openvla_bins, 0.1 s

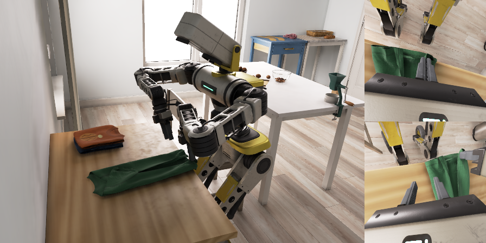R -62 70 1413, 26 95 14, 42 2 -91, 43. L 43 152 1311, 14 92 36, 47 26 -85, 2. Base. Camera 710, 3 -91 -41

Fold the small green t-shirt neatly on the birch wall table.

128 128 128 128 128 128 99 128 130 132 124 130 125 1 128 128 128
